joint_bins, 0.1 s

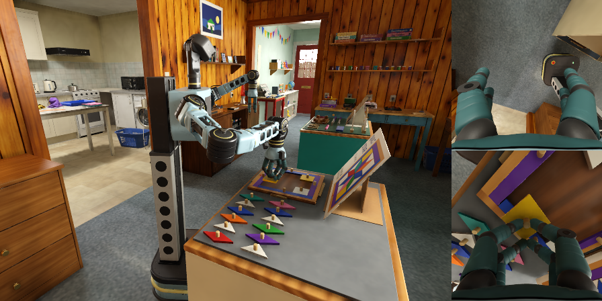R joints 59 59 -64 116 75 -96 25, 425 -235 79, 0 -1 -100, 89 46 0, 7, tips 19 -12 130, 19 12 130, -19 7 128, -19 -6 128. L joints -37 86 63 110 96 -115 109, 355 450 260, 0 0 -100, 0 -100 0, 112, tips 19 66 131, 19 -66 131, -19 -66 131, -19 66 131. Torso joints 643. Base. Camera 274 -1193 504, -6 95 -31, 100 6 0

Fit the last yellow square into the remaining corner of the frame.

127 125 127 128 125 129 130 0 128 128 128 128 128 128 128 128 128 128 128 128 128 128 128 128 128 128 128 255 128 128 128 128 128 128 128 128 128 128 128 128 128 128 128 128
